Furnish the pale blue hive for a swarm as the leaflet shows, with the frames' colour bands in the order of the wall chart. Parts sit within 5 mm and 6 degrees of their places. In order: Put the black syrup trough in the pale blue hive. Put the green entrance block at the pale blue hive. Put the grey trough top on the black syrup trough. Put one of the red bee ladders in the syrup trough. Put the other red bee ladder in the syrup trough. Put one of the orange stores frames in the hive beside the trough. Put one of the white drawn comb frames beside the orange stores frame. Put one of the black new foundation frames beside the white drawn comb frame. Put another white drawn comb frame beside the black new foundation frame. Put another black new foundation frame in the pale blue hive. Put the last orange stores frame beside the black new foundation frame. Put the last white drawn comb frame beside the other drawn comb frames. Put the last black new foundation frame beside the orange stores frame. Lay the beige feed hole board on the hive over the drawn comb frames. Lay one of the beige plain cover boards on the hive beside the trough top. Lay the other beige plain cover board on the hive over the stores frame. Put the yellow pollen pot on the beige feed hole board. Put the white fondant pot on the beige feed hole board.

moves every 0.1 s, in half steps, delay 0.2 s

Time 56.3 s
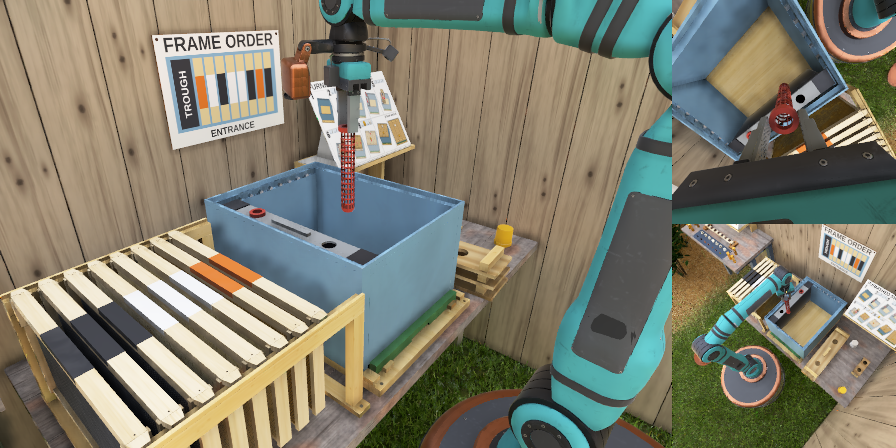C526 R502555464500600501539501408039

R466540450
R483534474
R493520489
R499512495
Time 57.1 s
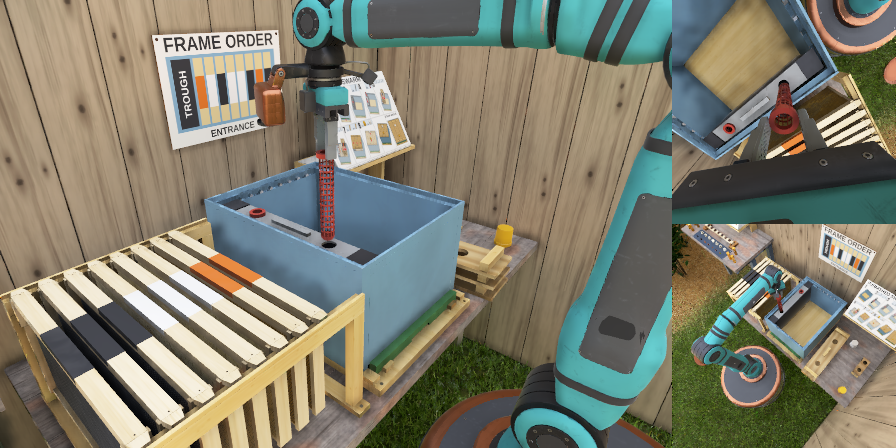C526 R494563454500600500540500409039

R502510501502500501500
R502524501
R503536502503500499500
R503544499
R503558499
R503576499
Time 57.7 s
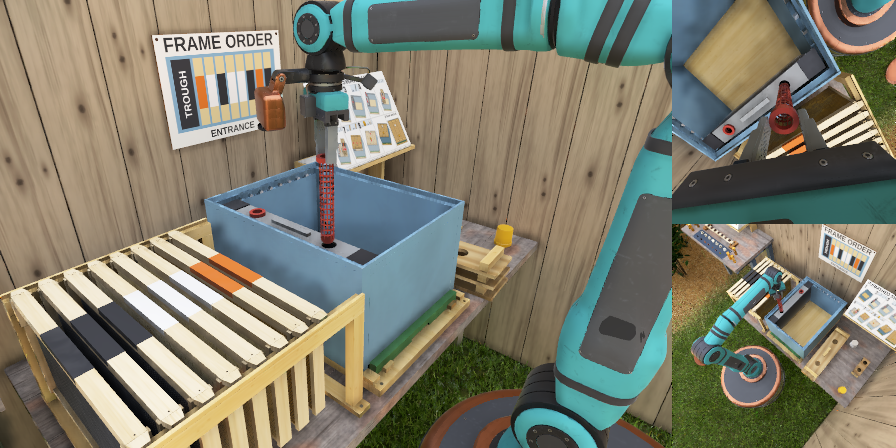C526 R494566454500600500540501408039

R503604499
R503626499
R501642498
R501646498
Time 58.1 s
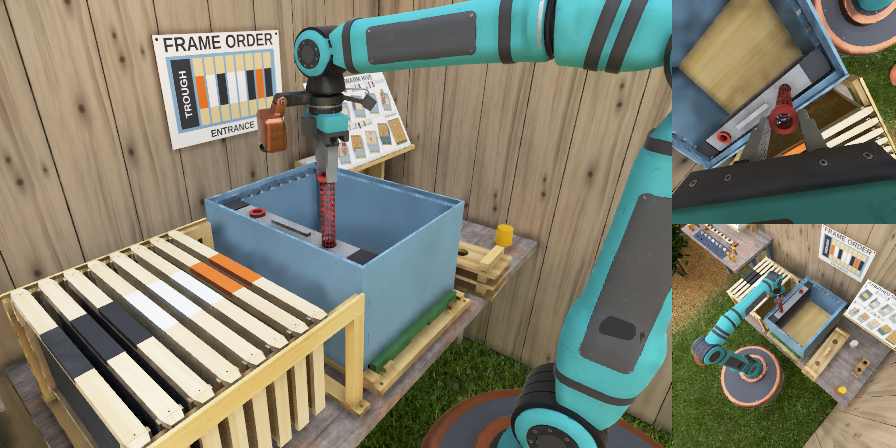C526 R495579454500600501540501408039

R501636498
R503618499
R503592499
R503564499
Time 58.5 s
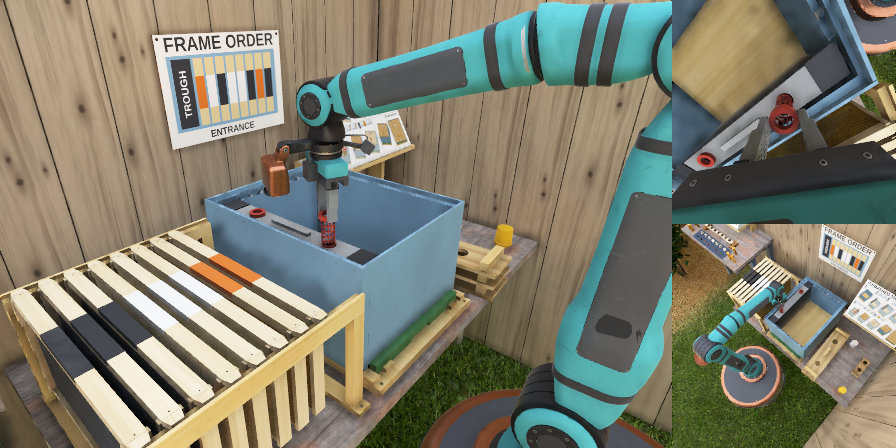C526 R494601454500600501540501408039

R501538498
R501518498500500500511
hold
hold
